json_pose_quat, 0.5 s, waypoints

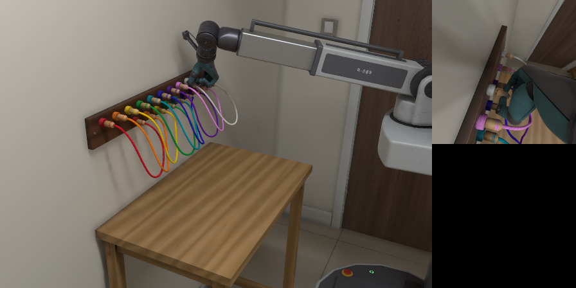R 782 163 306, 48 21 -85, -20 -92 -33, 0, tips 17 34 105, 19 57 103, 7 33 81, -8 30 73, -17 31 64. Base. Camera 92 1529 784, 37 -83 -42, -91 -41 1
{"arm": {"position": [0.782, 0.163, 0.306], "rotation": [0.142, -0.952, 0.138, -0.232], "gripper": 0.000, "thumb": [0.017, 0.034, 0.105], "index": [0.019, 0.057, 0.103], "middle": [0.007, 0.033, 0.081], "ring": [-0.008, 0.030, 0.073], "little": [-0.017, 0.031, 0.064]}, "base": [0.000, 0.000, 0.000]}

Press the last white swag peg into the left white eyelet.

{"arm": {"position": [0.782, 0.162, 0.306], "rotation": [0.145, -0.953, 0.135, -0.229], "thumb": [0.017, 0.038, 0.103], "index": [0.020, 0.055, 0.101], "middle": [0.007, 0.033, 0.078], "ring": [-0.008, 0.029, 0.071], "little": [-0.016, 0.031, 0.061]}}
